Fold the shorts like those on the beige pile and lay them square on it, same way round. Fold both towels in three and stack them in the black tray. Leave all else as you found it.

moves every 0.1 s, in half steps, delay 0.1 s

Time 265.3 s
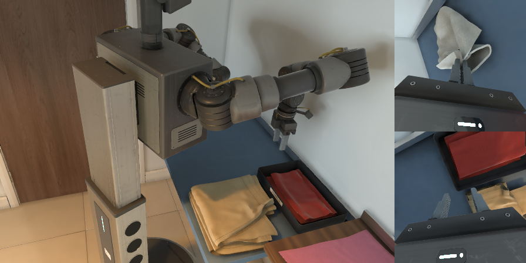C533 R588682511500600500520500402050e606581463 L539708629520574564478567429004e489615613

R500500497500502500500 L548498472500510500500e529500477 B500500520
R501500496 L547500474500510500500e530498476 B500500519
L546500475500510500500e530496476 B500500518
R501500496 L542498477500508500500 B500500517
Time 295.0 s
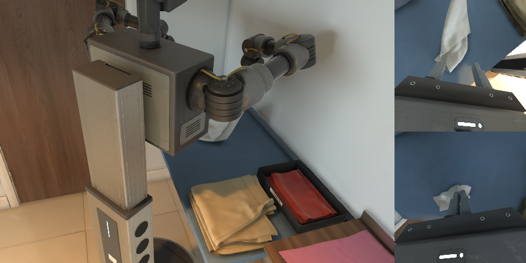C533 R560675578495599516535516408004e590589515 L497671599545585473449500414059e406595626

R504430480509526502500
R504430480507526501500e514452467
R504430480507526501500e509444466
R502430478509526502500e505438465
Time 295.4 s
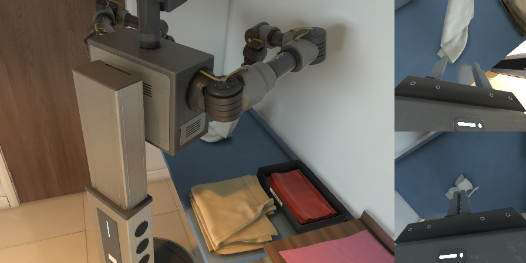C533 R560660574497597523518523404004e594581508 L497671599545585473449500414059e406595626

R502428478509526502500e502432463
R503428477507526503500e499436463
R503428477507526503500
R502430478510526500500e494448467
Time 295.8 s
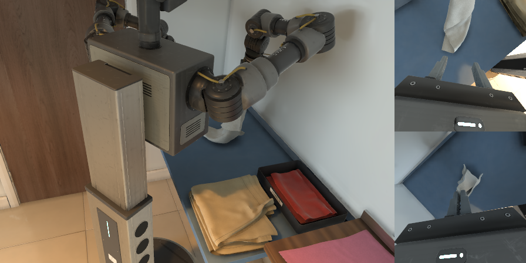C533 R561646569501596529500529404004e595568501 L497671599545585473449500414059e406595626

R502430481510526498500e484434466
R504430480511526496500e481434466
R504426480511526496500e481438466
R504428480511526496500e473434463
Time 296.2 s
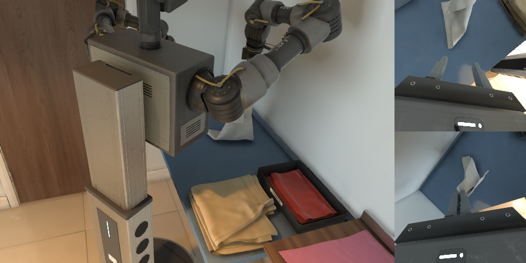C533 R562632565508593535483536408004e592556494 L497671599545585473449500414059e406595626

R504428480511526496500e468432464
R502428481511526496500e469440465
R501428480511526496500e465440464
R501436483510522498500e462442464
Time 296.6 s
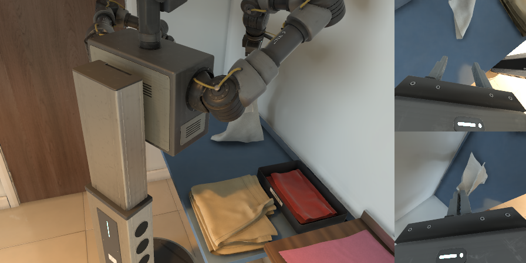C533 R562618561517590540468544416004e587543486 L497671599545585473449500414059e406595626

R503446484507520498500e467450468
R502458488507516498500
R502470491504512498500
hold
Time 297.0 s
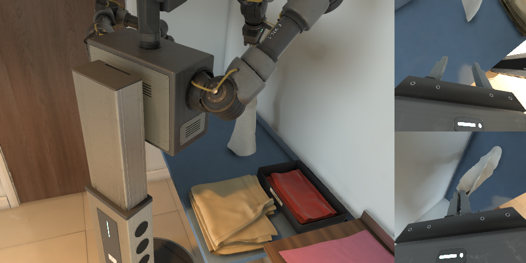C533 R562606558524587543457549424004e581534480 L496671599545585473449500414059e406595626

R501494498
hold
hold
hold
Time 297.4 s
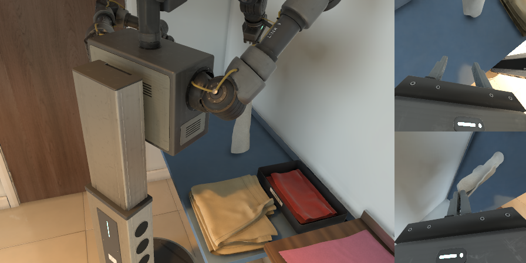C533 R563605558526587542455550425004e580533479 L497671599545585473449500414059e406595626

hold
hold
hold
hold
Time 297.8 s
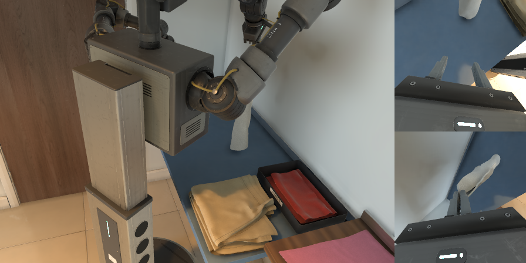C533 R563604558526587542456550425004e580533479 L497671599545585473449500414059e406595626

hold
hold
hold
hold
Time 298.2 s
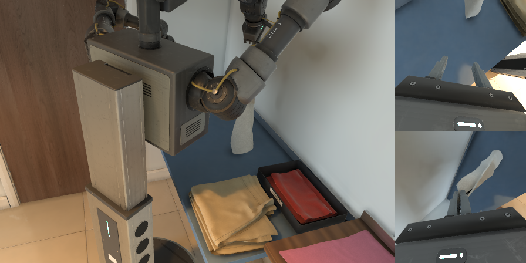C533 R563605558526587542456550425004e580533480 L497671599545585473449500414059e406595626

hold
hold
hold
hold
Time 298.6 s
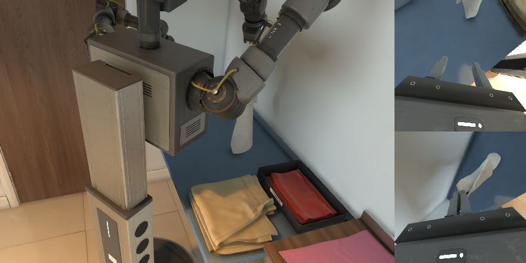C533 R563605558526587542456550425004e580533480 L497671599545585473449500414059e406595626

hold
hold
hold
hold
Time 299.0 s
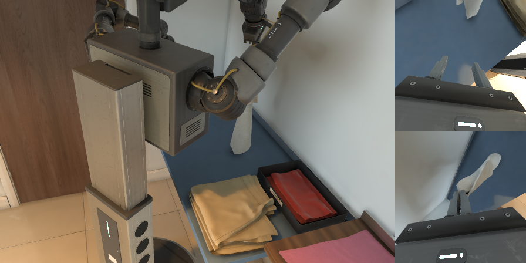C533 R563605558526587542456550425004e580533480 L497671599545585473449500414059e406595626

hold
hold
hold
hold
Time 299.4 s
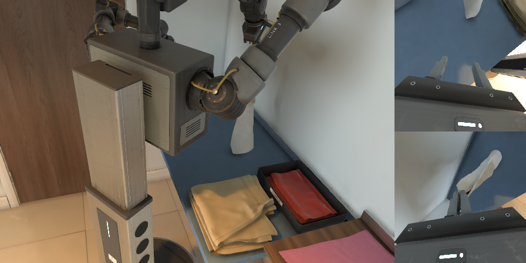C533 R563605558526587542456550425004e580533480 L497671599545585473449500414059e406595626

hold
hold
hold
hold
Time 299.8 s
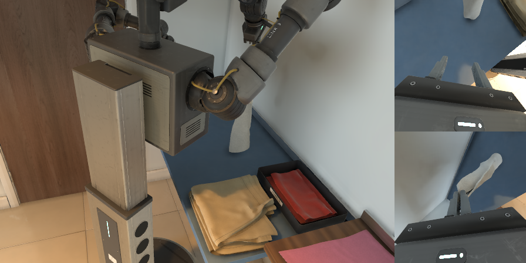C533 R563605558526587542456550425004e580533480 L497671599545585473449500414059e406595626

hold
hold
hold
hold
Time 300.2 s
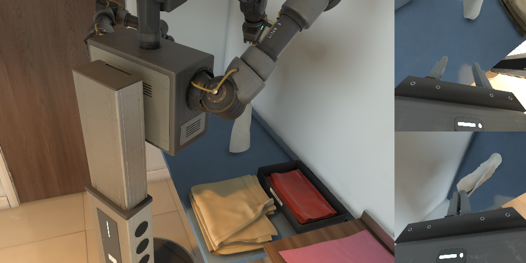C533 R563605558526587542456550425004e580533480 L497671599545585473449500414059e406595626

hold
hold
hold
hold
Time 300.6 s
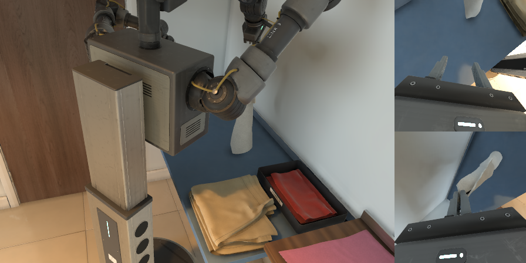C533 R563605558526587542456550425004e580533480 L497671599545585473449500414059e406595626

hold
hold
hold
hold
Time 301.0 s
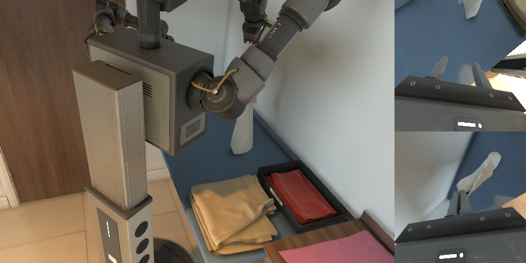C533 R563605558526587542456550425004e580533480 L497671599545585473449500414059e406595626

hold
hold
hold
hold
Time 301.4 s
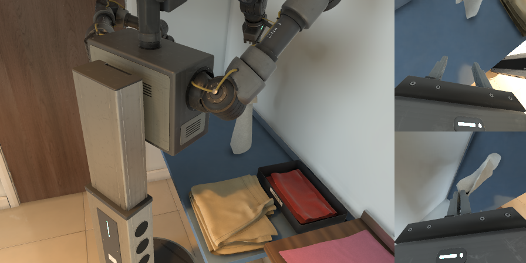C533 R563605558526587542456550425004e580533480 L497671599545585473449500414059e406595626

hold
hold
hold
hold
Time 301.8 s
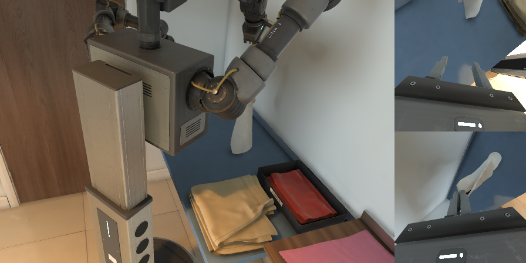C533 R563605558526587542456550425004e580533480 L497671599545585473449500414059e406595626

hold
hold
hold
hold
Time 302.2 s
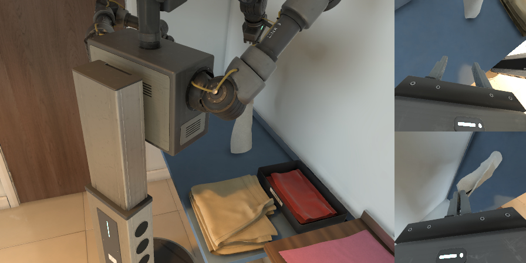C533 R563605558526587542456550425004e580533480 L497671599545585473449500414059e406595626

hold
hold
hold
hold
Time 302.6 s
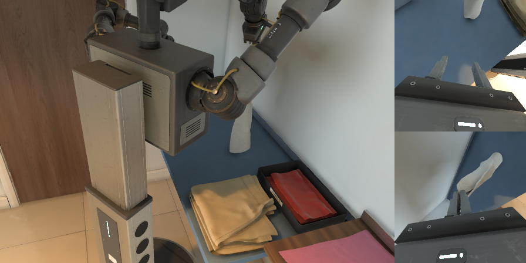C533 R563605558526587542456550425004e580533480 L497671599545585473449500414059e406595626

hold
hold
hold
hold
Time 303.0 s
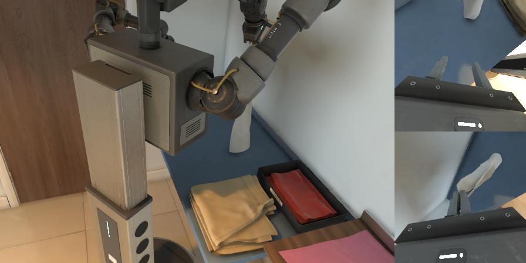C533 R563605558526587542456550425004e580533480 L497671599545585473449500414059e406595626

hold
hold
hold
hold
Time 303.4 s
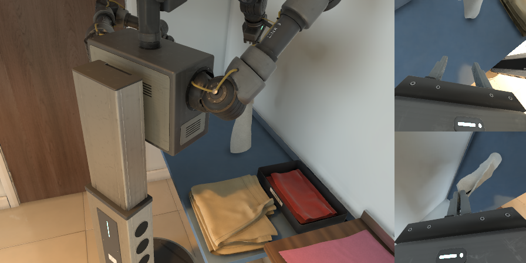C533 R563605558526587542456550425004e580533480 L497671599545585473449500414059e406595626

hold
hold
hold
hold
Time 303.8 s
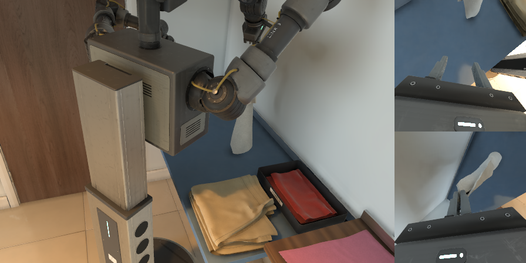C533 R563605558526587542456550425004e580533480 L497671599545585473449500414059e406595626

hold
hold
hold
hold
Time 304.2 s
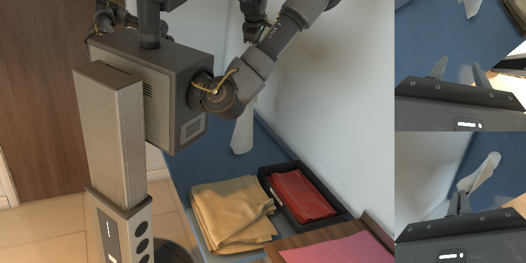C533 R563605558526587542456550425004e580533480 L497671599545585473449500414059e406595626

hold
hold
hold
hold
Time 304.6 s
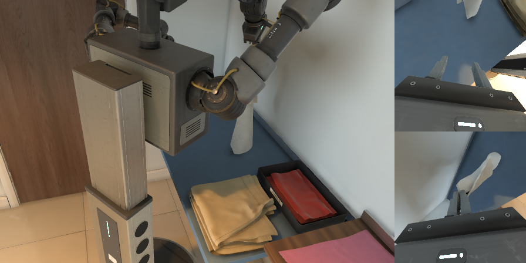C533 R563605558526587542456550425004e580533480 L497671599545585473449500414059e406595626

hold
hold
hold
hold
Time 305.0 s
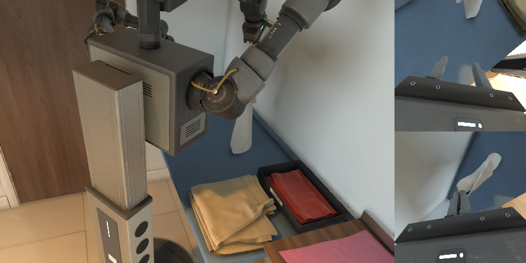C533 R563605558526587542456550425004e580533480 L497671599545585473449500414059e406595626

hold
hold
hold
hold
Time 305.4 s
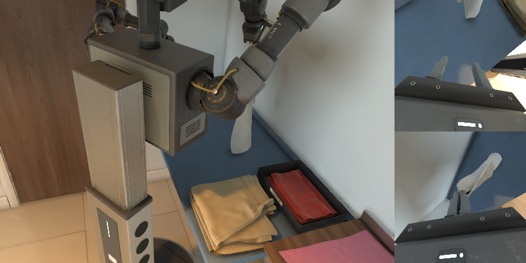C533 R563605558526587542456550425004e580533480 L497671599545585473449500414059e406595626

hold
hold
hold
hold
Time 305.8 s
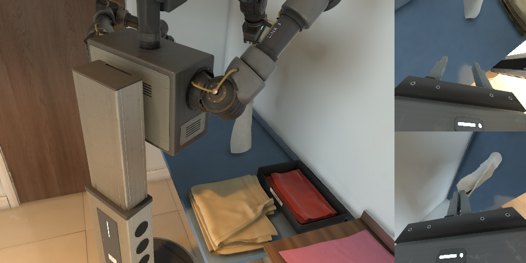C533 R563605558526587542456550425004e580533480 L497671599545585473449500414059e406595626

hold
hold
hold
hold
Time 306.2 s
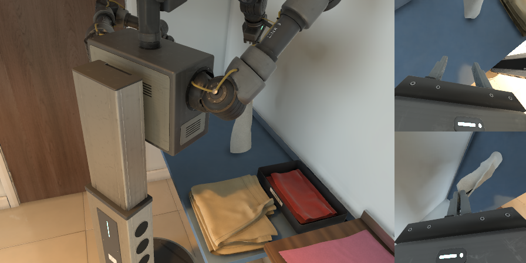C533 R563605558526587542456550425004e580533480 L497671599545585473449500414059e406595626

R502498501502504501500 L501498498
R503498503502508501500 L505498497500498497500
R502498504503512503500 L509496495499496494500
R503498505502514504500 L512496494499494494500
R504498508502518504500e479488506 L513496493498492493500
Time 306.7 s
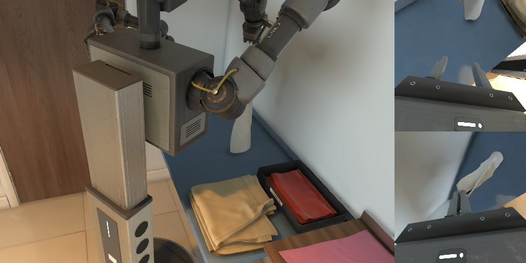C533 R563604558527587542452550428004e579533480 L498671599547584474450501413059e405596626

R506498508501522506500e471480504 L516496493498492493500
R505496507502524507500e472482509 L516494493499490492500
R504494508503524505500 L516492493499490492500
R506496508503524505500 L518494491499490492500
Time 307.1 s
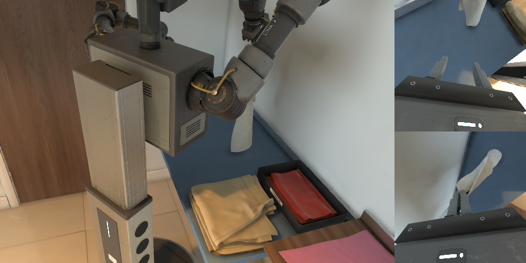C533 R564604560529587539440548436004e575530481 L501670598553582476455502411059e405597626

R506498508502524507500 L518494491499492492500
R506498508502524507500 L516494493498492490500
R504496508502524504500e476490511 L516494493498492490500
R504496508502524504500e468484508 L516494493499492492500
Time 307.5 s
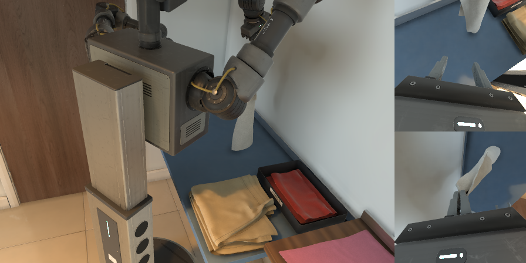C533 R565603561532588535428547448004e573530485 L504669596559578478461504408059e405599626

R504494508503524505500e472486509 L518492491499490492500
R506494508502524507500 L518492491498490493500
R506496508502524507500 L518494491496492492500
R506500508502524507500 L518494491499492492500
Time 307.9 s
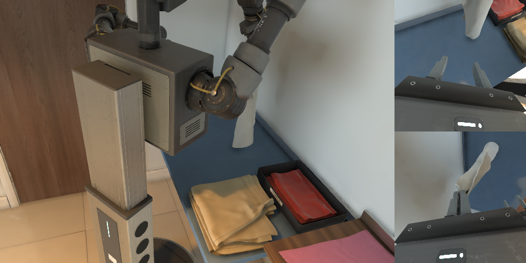C533 R566602563534589531419545462004e568527487 L507667594564574482467505406059e405601626

R506498508503524505500 L516494493499492492500
R504496508502524504500 L516494493499490492500
R504496508502524504500e477494512 L516494493498490490500
R504496508502524507500e470490509 L518494491498490490500
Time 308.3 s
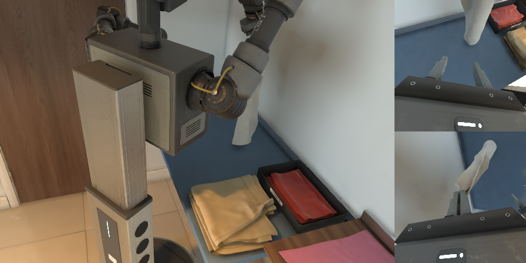C533 R567602565535590527412541476004e566528490 L511666593569571485473505404059e406603626

R504496508502524507500e475492508 L516494493499492492500
R505496507503524505500 L516492493499492492500
R506498508503524505500 L516492493499492492500
R506498508502522507500 L518494491499490492500
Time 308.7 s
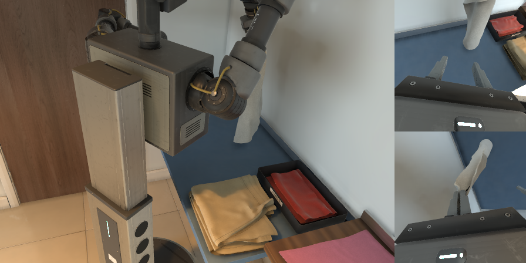C533 R568601567536591522408538492004e561527493 L514665592574566488480506402059e407605626

R505496509502524507500 L518494491499490492500
R504496508502524504500 L516494493499492492500
R502498507502524504500e479498516 L516494493498492490500
R504498508503524505500e474494510 L516494493498492490500
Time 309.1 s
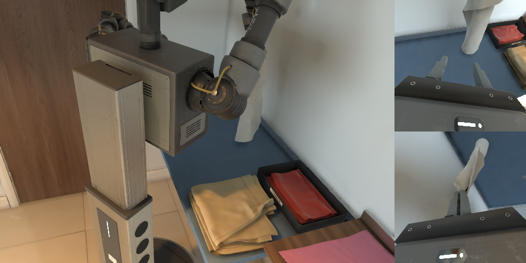C533 R569601568535592518406534508003e560528496 L518664590578562493486506401059e409608626

R504496508503524505500e478496511 L516492493499490492500
R505496507502524507500 L515492491498490493500
R505496507502524507500 L518492491498490493500
R506498508502524507500 L516494493499492492500
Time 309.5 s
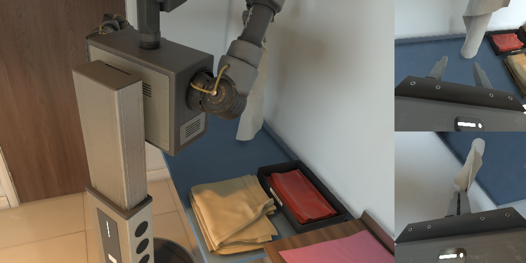C533 R570600570534593514408530524003e556528499 L521662588582557497493505400059e412611626

R505496509502524504500 L516494493499492492500
R504496508502524504500 L515494494499492492500
R501496508503524505500 L516492493498490490500
R502498507502524507500e483504515 L516494493498490490500e514518499
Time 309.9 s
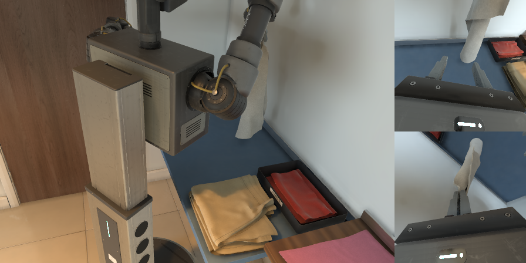C533 R571600572532594509412526540003e554530503 L524661587585552501499504400059e414614626

R504498508502524507500 L518494491499492492500
R504496508502524504500e477502515 L518494491499492492500
R504496508503524505500e485506516 L516492493499492492500
R502496510503522505500 L516492493499490492500
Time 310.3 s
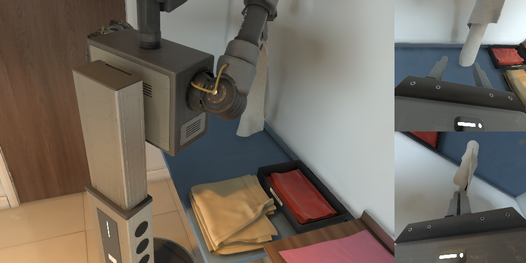C533 R572600573529595506419522554003e551531506 L528660586588547506505503400059e418618626

R504496508502524507500 L513494493499490492500
R505496509502524507500 L516492493498492490500
R504498508501524506500 L516492493498492490500
R502498507502520504500 L513494493499492492500
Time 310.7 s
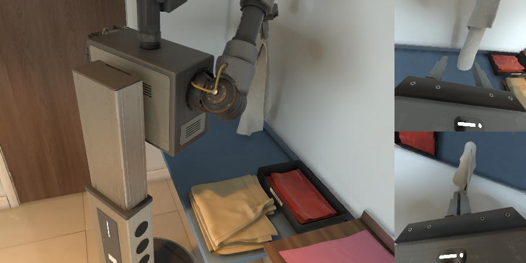C533 R572599575526597503428517568003e549533510 L531659584590542511512502401059e420624625

R502498507502518504500 L509496495499492494500
R502496504503514503500 L508496496499494494500
R502498501502510501500e491502505 L508496496
hold
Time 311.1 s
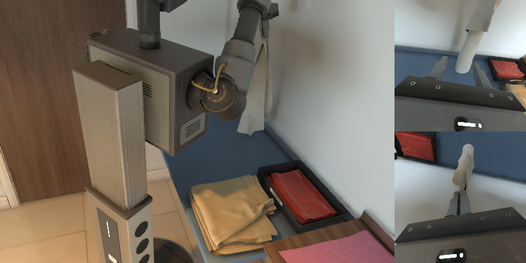C533 R573598577523597501437514576003e547536513 L533658583591538515517500401059e422630623

R500500500
hold
hold
hold
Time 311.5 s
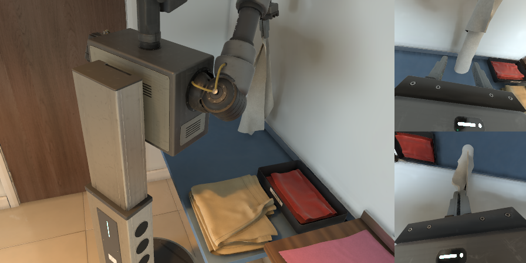C533 R573598577523597501439514578003e546536513 L534658583591538516517500401059e423631623

hold
hold
hold
hold
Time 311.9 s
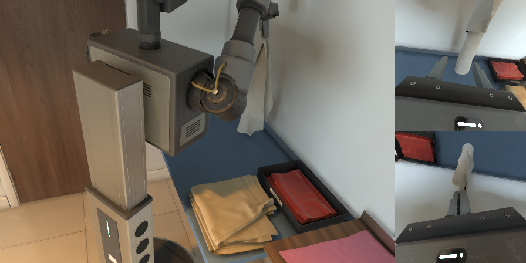C533 R573598577523597501438514578003e546536513 L534658583591538516517500401059e423631623

hold
hold
hold
hold
hold
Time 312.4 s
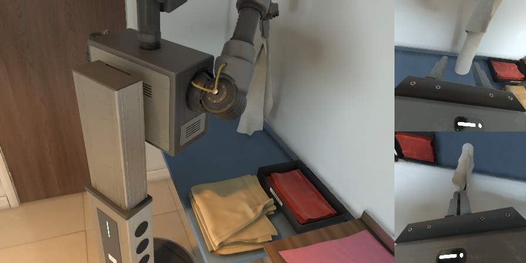C533 R573598577523597501438514578003e546536513 L534658583591538516517500401059e423631623

hold
hold
hold
hold
